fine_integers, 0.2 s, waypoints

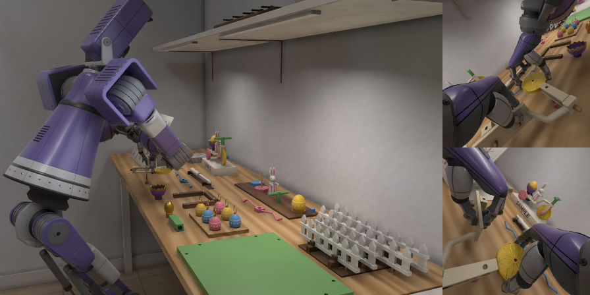R 443 128 69, 0 0 -100, 100 2 0, 77, tips 15 2 124, 24 94 125, 6 95 125, -10 42 56. L 462 241 83, 2 -17 -99, -51 85 -16, 2, tips 16 -39 124, 21 -58 127, 4 -54 125, -12 -52 121. Base. Camera -693 -1309 476, 72 68 -17, 69 -73 0
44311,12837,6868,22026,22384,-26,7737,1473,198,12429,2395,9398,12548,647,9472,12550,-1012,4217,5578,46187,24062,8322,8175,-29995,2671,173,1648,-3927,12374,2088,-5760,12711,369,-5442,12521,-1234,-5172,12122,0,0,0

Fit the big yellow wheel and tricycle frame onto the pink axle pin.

44323,12826,6883,22015,22418,2,6240,1589,2220,12389,2291,8314,12634,656,8620,12520,-1010,4220,5571,46184,24067,8051,8171,-29993,2666,0,1534,-6443,11195,2016,-4377,12240,492,-4770,12139,-1202,-4884,12040,9,18,1
